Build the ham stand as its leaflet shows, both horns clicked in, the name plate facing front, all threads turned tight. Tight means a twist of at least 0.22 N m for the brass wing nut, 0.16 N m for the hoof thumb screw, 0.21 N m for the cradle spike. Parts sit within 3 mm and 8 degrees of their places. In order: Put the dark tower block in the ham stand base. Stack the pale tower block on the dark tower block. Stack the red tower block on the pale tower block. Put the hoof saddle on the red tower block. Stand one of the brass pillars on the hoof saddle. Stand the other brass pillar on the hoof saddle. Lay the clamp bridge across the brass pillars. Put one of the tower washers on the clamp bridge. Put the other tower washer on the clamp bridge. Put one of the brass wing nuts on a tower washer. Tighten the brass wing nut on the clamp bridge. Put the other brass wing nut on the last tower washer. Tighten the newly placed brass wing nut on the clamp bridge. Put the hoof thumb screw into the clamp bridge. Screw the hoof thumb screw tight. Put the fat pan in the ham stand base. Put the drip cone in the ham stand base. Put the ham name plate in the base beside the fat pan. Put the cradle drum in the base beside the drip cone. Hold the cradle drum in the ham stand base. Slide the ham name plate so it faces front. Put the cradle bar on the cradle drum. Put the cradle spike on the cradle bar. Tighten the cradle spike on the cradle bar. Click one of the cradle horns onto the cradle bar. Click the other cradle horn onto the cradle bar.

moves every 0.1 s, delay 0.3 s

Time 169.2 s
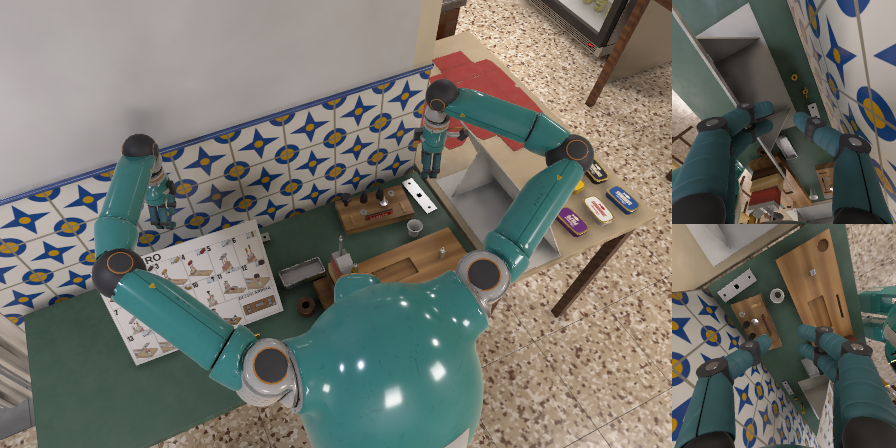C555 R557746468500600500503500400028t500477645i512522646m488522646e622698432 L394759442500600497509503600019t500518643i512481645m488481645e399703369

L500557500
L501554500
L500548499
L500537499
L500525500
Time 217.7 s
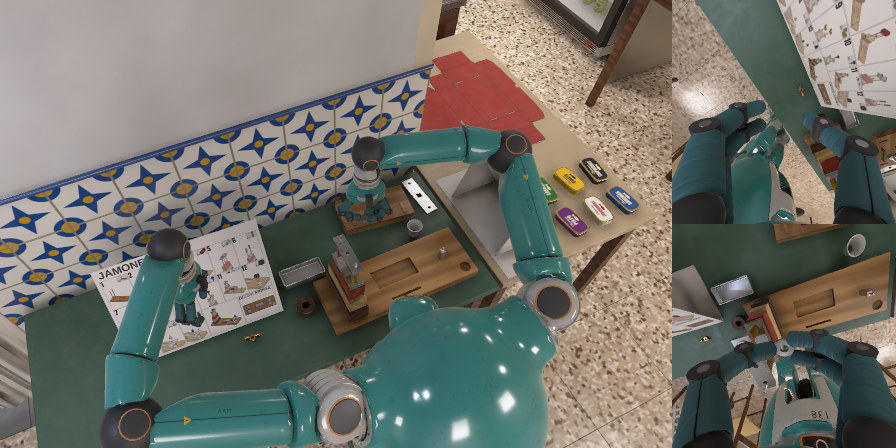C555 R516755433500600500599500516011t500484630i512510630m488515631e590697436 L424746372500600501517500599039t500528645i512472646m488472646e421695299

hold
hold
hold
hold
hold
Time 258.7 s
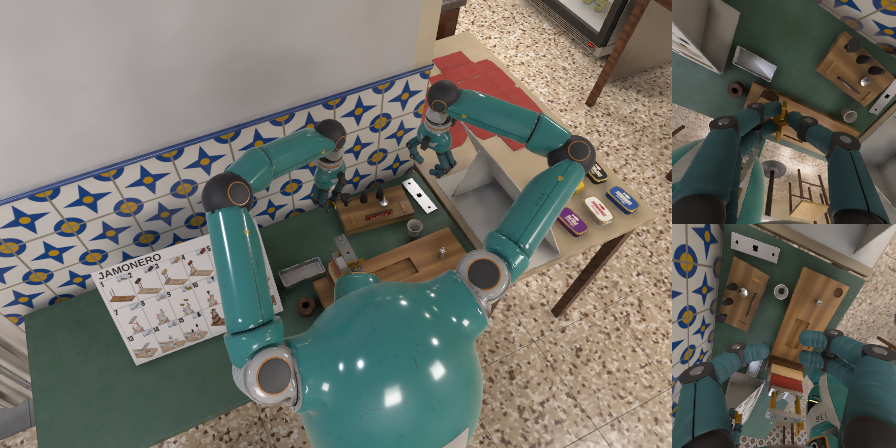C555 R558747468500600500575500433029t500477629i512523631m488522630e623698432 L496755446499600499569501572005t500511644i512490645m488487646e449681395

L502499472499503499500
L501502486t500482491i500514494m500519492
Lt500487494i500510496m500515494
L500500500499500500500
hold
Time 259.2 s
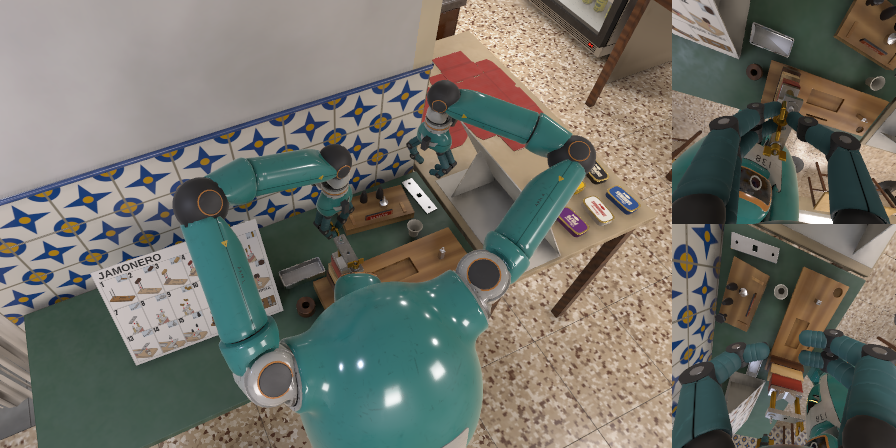C555 R558746468500600500575500433029t500477629i512523631m488522630e623698432 L498751423499600499578501563005t500511644i512490645m488487646e440670382

hold
L506504503
L511508506
L510511506
L506511503500499501500e509502505
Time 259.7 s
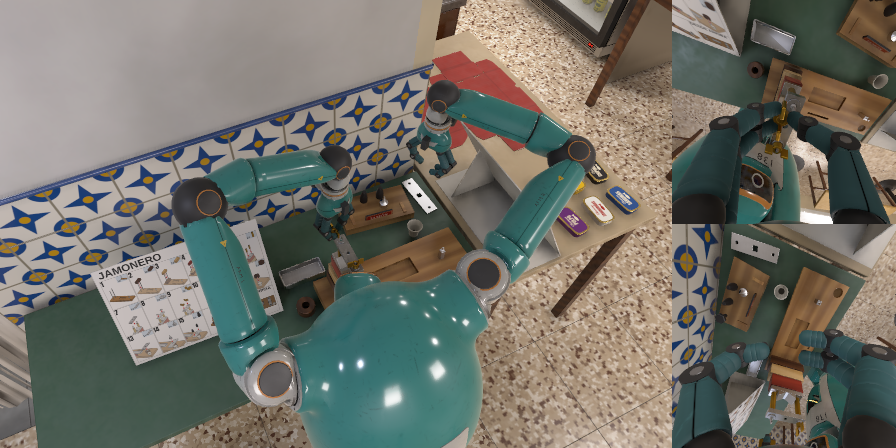C555 R558746468500600500575500433029t500477629i512523631m488522630e623698432 L498751423499600498578502563006t500512644i512490645m488487646e440670383

L502510501e506501503
L500508501e503501502
L500508500
L500505500
L500505500
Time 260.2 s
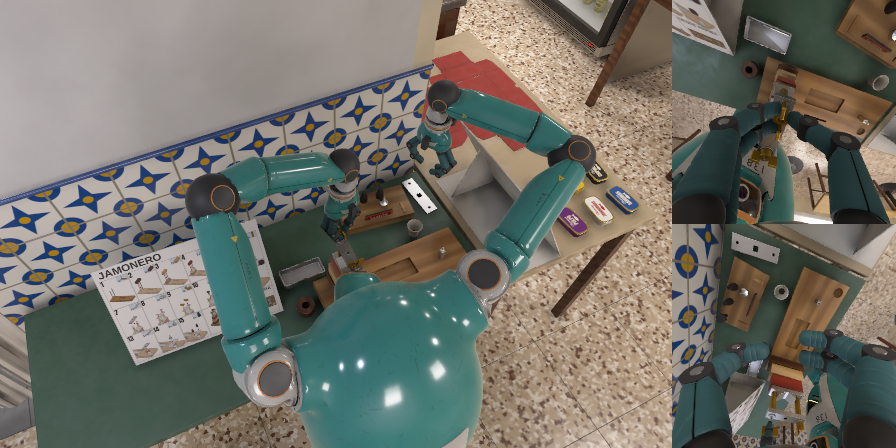C555 R558747468500600500575500433029t500477629i512523631m488522630e623698432 L502757425498600498577503564006t500512644i512490645m488487646e445672386

L500506500
hold
Lt500485493i500511496m500516493
Lt500483492i500512495m500518492
Lt500481490i500514494m500520490
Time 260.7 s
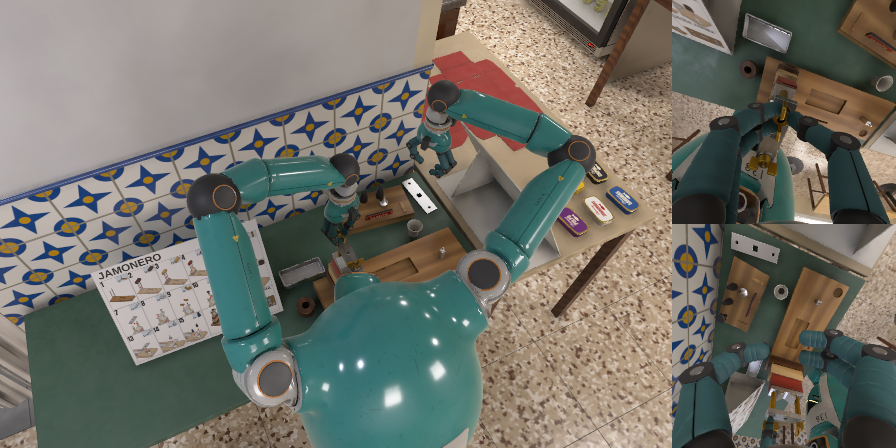C555 R558746467500600500575500433029t500477629i512523631m488522630e623698432 L502759425498600498577503564006t500512644i512490645m488487646e445673387

L500501501500503499500m500520491
L500501500500520500500
L501501499500537500500i500513494m500519491
L501501499500545500500e492511506
L501501498500547500500
L501501498501548500500
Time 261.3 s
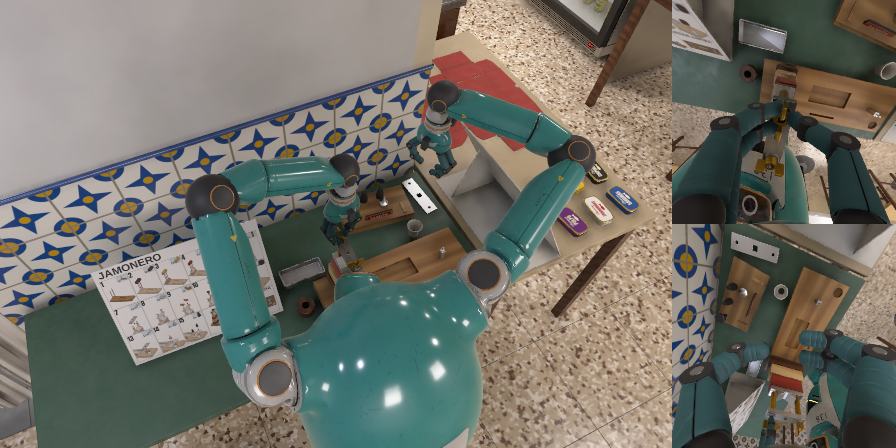C555 R558746468500600500575500433029t500477629i512523631m488522630e623698432 L502759425498600498588503548005t500512644i512491645m488488646e444674388

L500501498500545500500t500485493i500510496m500515494
L500501498500528500500t500495498i500503499m500505498
L499500499500510500500t500501500i500499500m500499500
L499499499500502499500t500502500i500498500m500498500
L499497499t500503500i500497500m500497500
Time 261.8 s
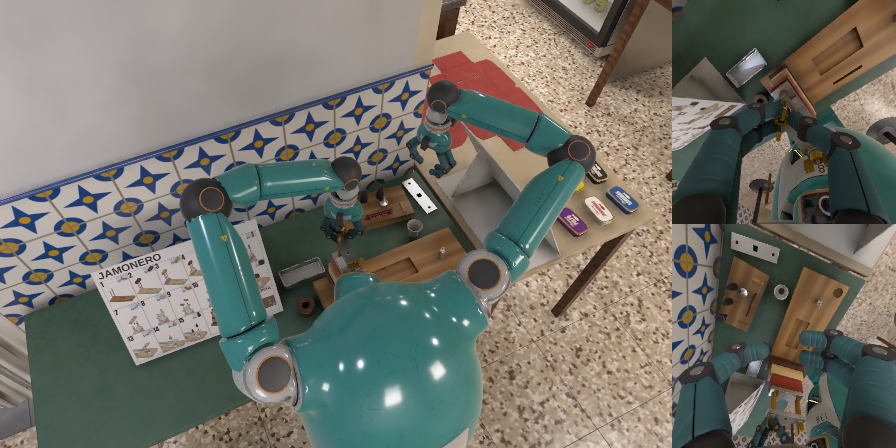C555 R558747468500600500575500433029t500477629i512523631m488522630e623698432 L502759424497600500595503468005t500512644i512491645m488487646e439681391

L498495499500500498500t500504500i500496500m500496500
L497494500t500513500i500484500m500487500
L495497501t500515500i500481500m500487500
L493499502499499500500t500511501i500486501m500490501
L488500496499496500500
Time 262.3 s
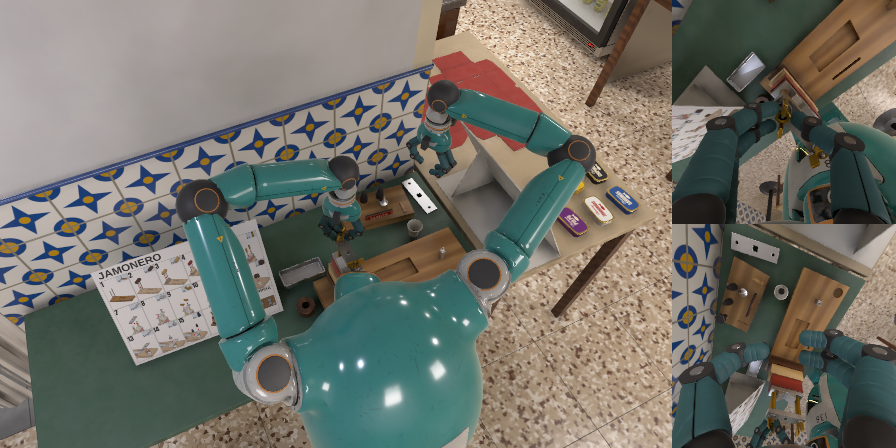C555 R558746468500600500575500433029t500477629i512523631m488522630e623698432 L502757424499600501593501465018t500519645i512485646m488482646e437681390

L485500491500494500500i500499501e487494489
L483500491501493500500t500501500m500499500e486494488
L482500495500493500500e486496489
L483501502500493500500
L485500508500492500500
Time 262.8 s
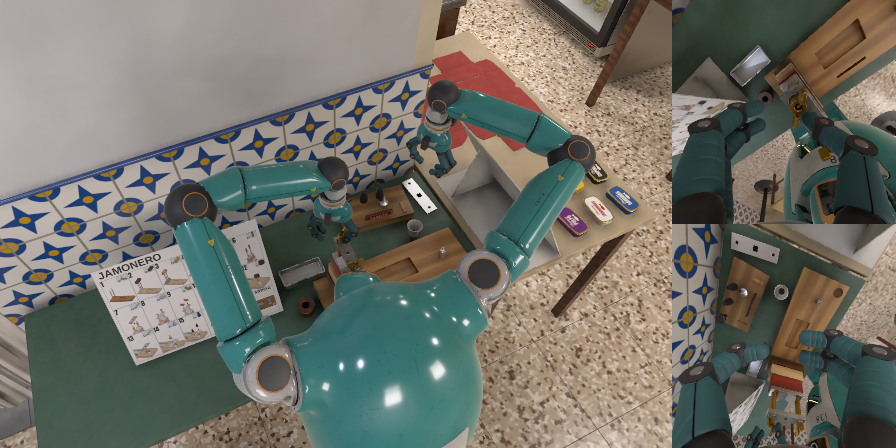C555 R558746468500600500575500433029t500477629i512523631m488522630e623698432 L496757422500600500596500470041t500530646i512471647m488472647e433681388

L489501513500492500500t500497500
L494501516500493500500t500496499
L503500516500493500500t500496499
L510500514500492500500t500497499
L515500509500492500500t500499500
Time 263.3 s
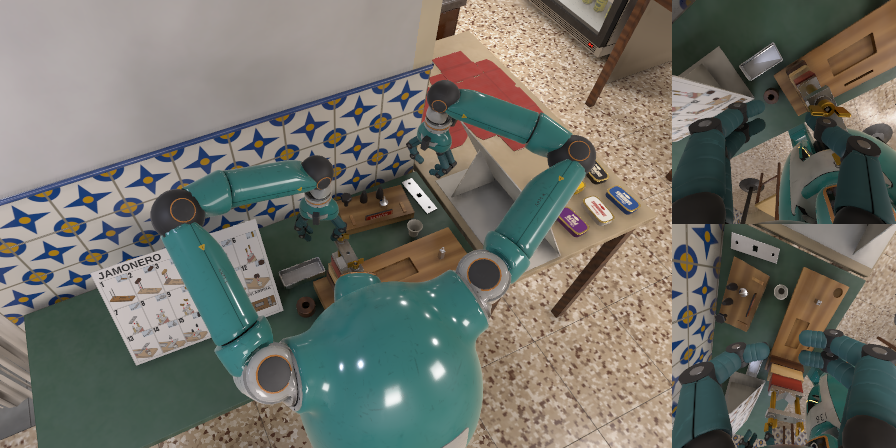C555 R558746468500600500575500433029t500477629i512523631m488522630e623698432 L489757424500600500599500484044t500532646i512471647m488471647e428680385

L518500503500493500500
L518500496500493500500t500502501
L516500490500493500500t500504501
L512500484500493500500t500505501
L506501481500493500500t500506501e503489493
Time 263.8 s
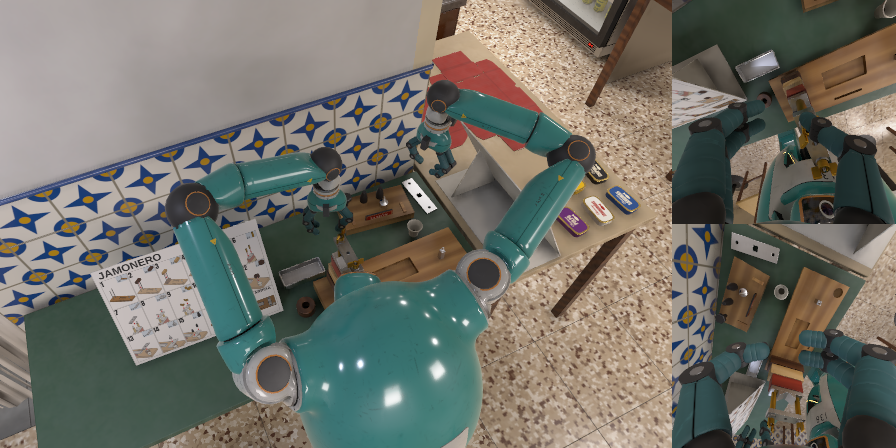C555 R558746468500600500575500433029t500477629i512523631m488522630e623698432 L495757429500600500600500497037t500526644i512471647m488471647e433681388

L499501480500493500500
L492500481500493500500t500503501
L487499486500493500500
L483500492499493500500t500499500
L482501499499493500500t500497499
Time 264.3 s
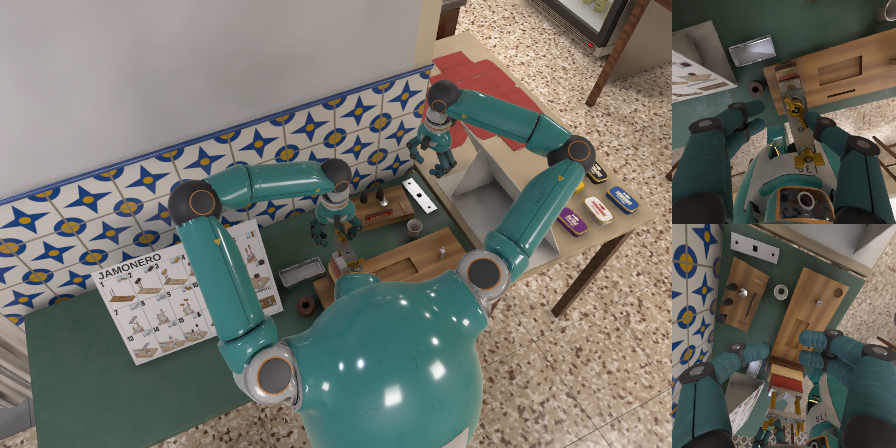C555 R558747468500600500575500433029t500477629i512523631m488522630e623698432 L498757421500600500599500511044t500533646i512471647m488471647e436677386

L484501504500493500500t500496499
L490500504t500494499
L495500503500498500500t500494499
Lt500495499
Lt500496499
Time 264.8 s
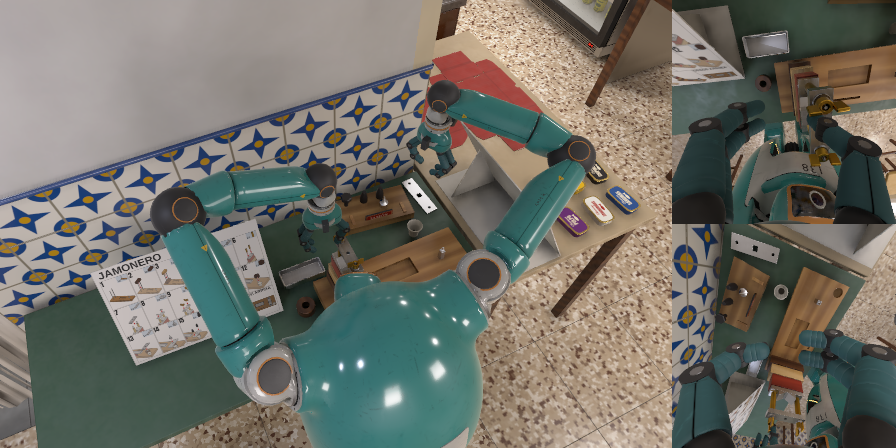C555 R558746468500600500575500433029t500477629i512523631m488522630e623698432 L490757418500600500597500523045t500534646i512471647m488471647e430675382

L500500502
L498500507500497500500
L497500513500494500500
L501500516500492500500
L507501515500492500500
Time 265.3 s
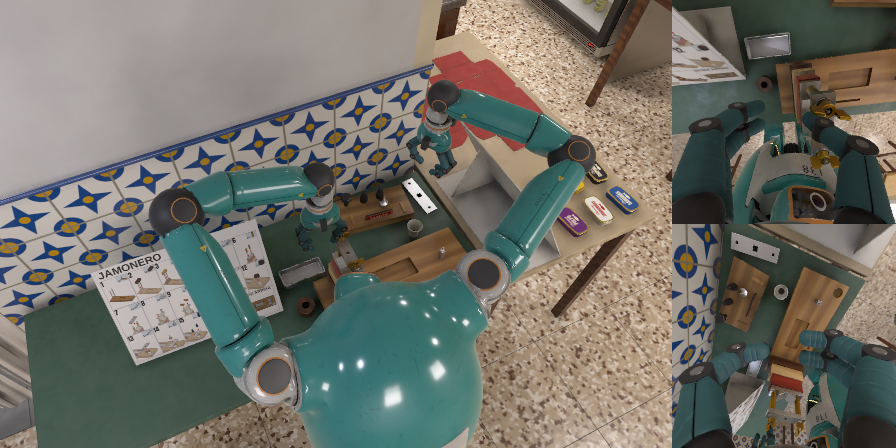C555 R558746468500600500575500433029t500477629i512523631m488522630e623698432 L490757419500600500597500524041t500529645i512471647m488471647e429676381

L513501511500493500500t500502501
L517500506500493500500t500503501
L519500499500493500500t500505501
L518500493500492500500t500505501
L514500486500492500500t500506501e513490497
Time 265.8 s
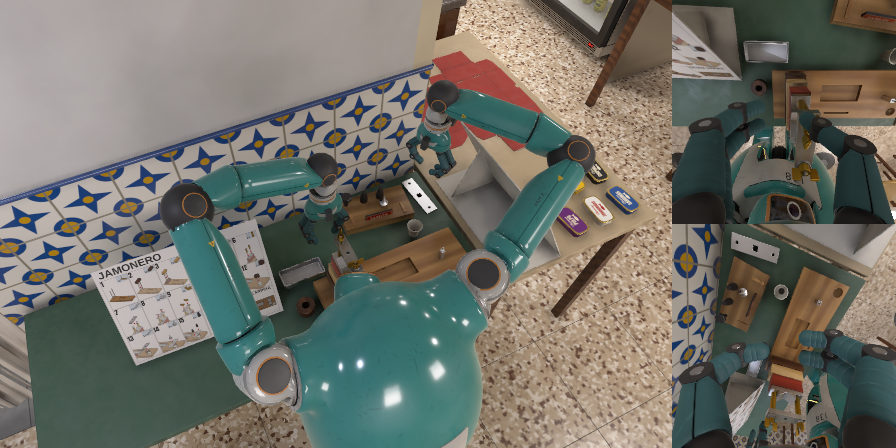C555 R558746468500600500575500433029t500477629i512523631m488522630e623698432 L494757426500600500592500538037t500526645i512471647m488471647e435677386

L509500482500493500500t500505501
L503500480500494500500
L496501481500493500500
L490500485500493500500t500499500
L486500489500493500500t500497500
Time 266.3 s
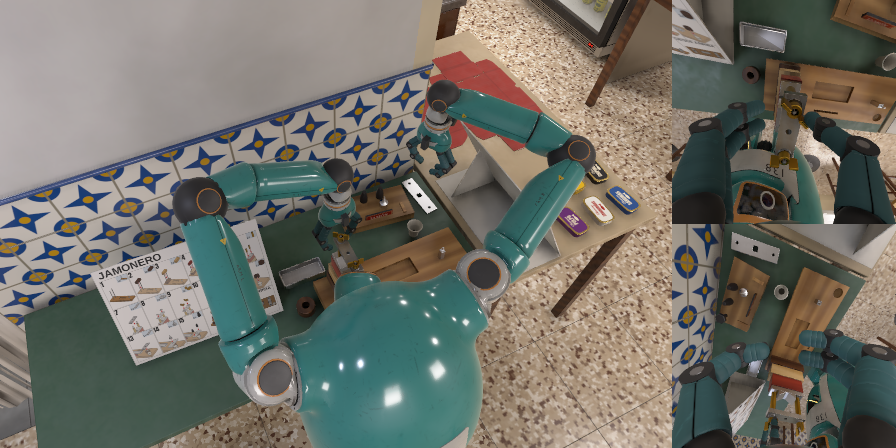C555 R558746468500600500575500433029t500477629i512523631m488522630e623698432 L500758420500600500587500550044t500533646i512471647m488471647e439673385

L483500496500493500500
L483500503499493500500t500494499
L486501509499492500500
L490501515500492500500t500495499
L497500518500492500500t500497499
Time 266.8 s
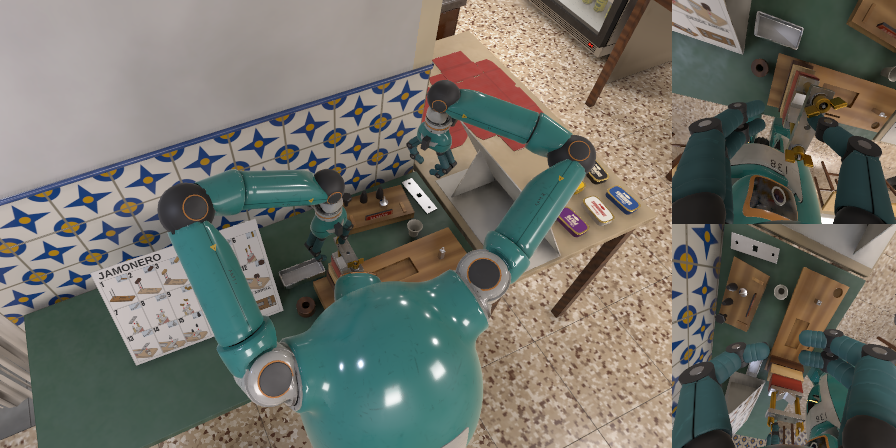C555 R558746468500600500575500433029t500477629i512523631m488522630e623698432 L494758415500600500580500560046t500535646i512471647m488471647e435670380

L504500518500492500500
L511501514500493501500t500501500
L516501509500493501500t500503501
L519500503500493500500t500504501e521495505
L520500497500493500500t500505502e517493501
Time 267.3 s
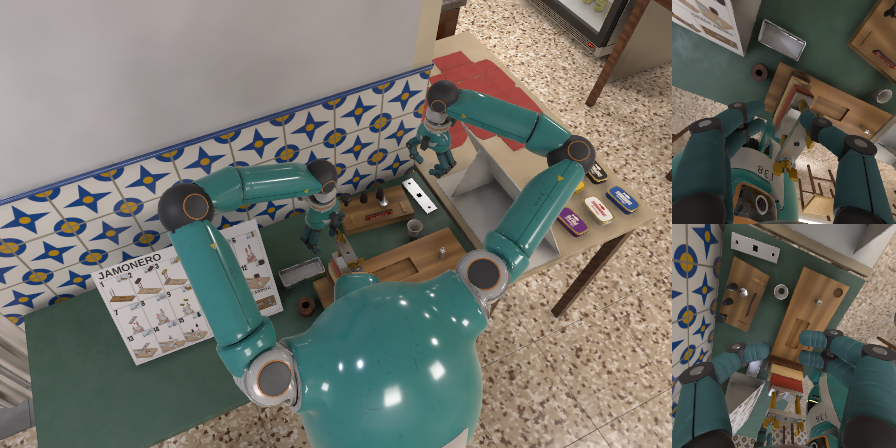C555 R558746468500600500575500433029t500477629i512523631m488522630e623698432 L492758422500600500570500571037t500526644i512471647m488471647e434672381

L517500490501493500500t500505501e514492498
L513500485500493499500t500505501
L506500481500493500500
L500500481500493500500
L493500483500493500500t500498500
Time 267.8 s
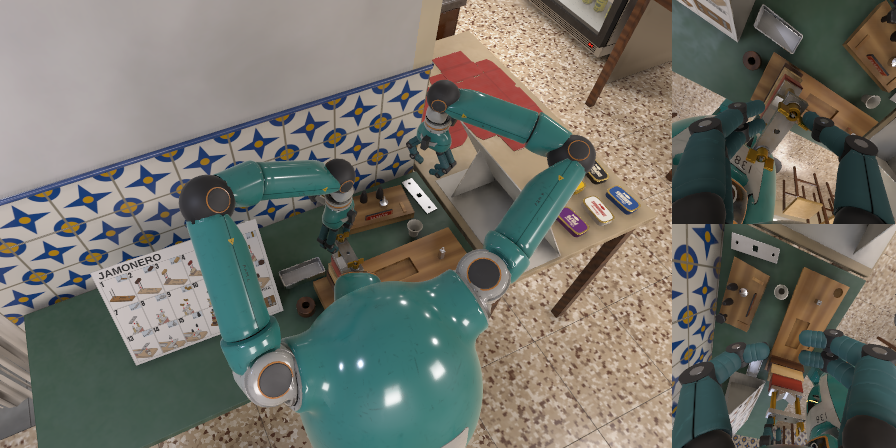C555 R558746468500600500575500433029t500477629i512523631m488522630e623698432 L501758421500600500560500580042t500531646i512471647m488471647e443670383

L488500487500493500500
L485501494499493500500t500495499
L483501500499492500500t500494499
L483501508500492500500t500493499
L487500514500492500500t500496499
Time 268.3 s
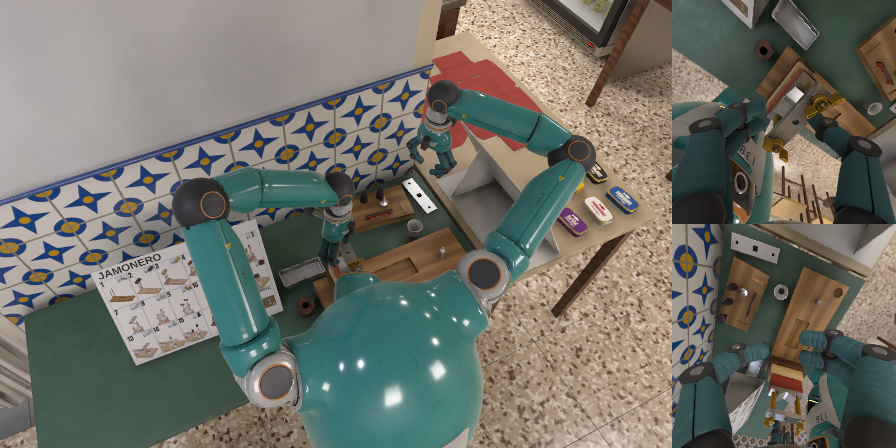C555 R558746468500600500575500433029t500477629i512523631m488522630e623698432 L499758413500600501549500587047t500535647i512471647m488471647e442665378

L495500517500492500500
L501500517500493500500
L502501512t500503500
L501501505t500504501
Lt500505501
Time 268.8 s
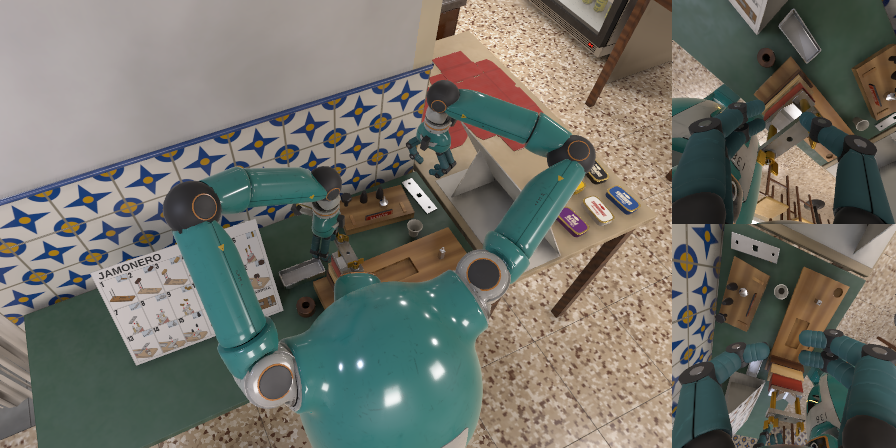C555 R558746468500600500575500433029t500477629i512523631m488522630e623698432 L494758418500600500536500593037t500526645i512471647m488471647e439666377

Lt500505501
L502500501500499501500t500505501
L507500505500496501500t500505501
L514500508500494500500
L518500506500493499500t500504501
